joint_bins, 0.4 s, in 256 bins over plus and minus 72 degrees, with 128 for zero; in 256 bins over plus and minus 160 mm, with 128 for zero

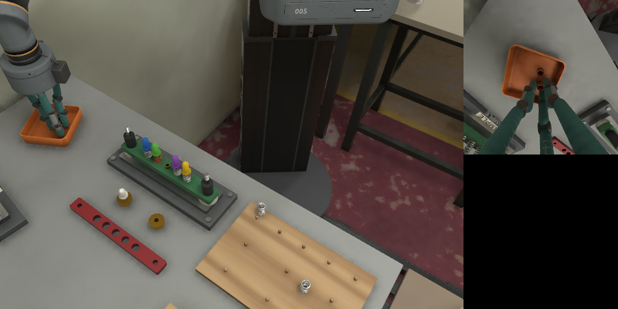R joints 67 6 66 75 -12 46 -137, 255 -573 29, 0 1 -100, -79 61 0, 20. Torso joints 840. Base. Camera 940 -192 737, -64 2 -77, 3 100 0

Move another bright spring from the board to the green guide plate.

128 128 127 129 128 129 128 60 128 128 128 128
